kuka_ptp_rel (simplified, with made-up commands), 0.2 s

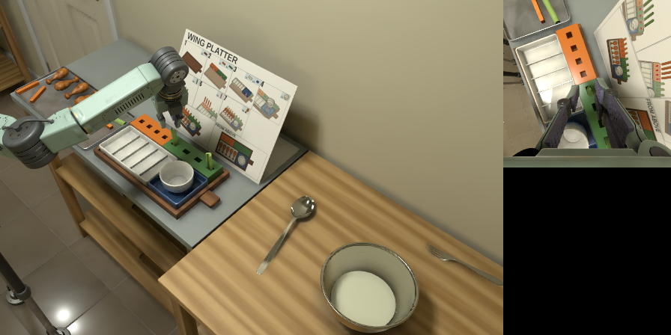R joints 86 102 -78 67 -64 105 -81, 631 -405 137, 10 31 -95, 94 -34 -1, 26. Torso joints 604. Base. Camera 28 -1244 1035, 51 45 -74, 66 -75 0

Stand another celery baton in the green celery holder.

PTP_REL {A1 -0.52, A2 3.19, A3 -2.64, A4 3.79, A5 -4.09, A6 -1.18, A7 -7.47}
SET_torso({t1 -1.0})
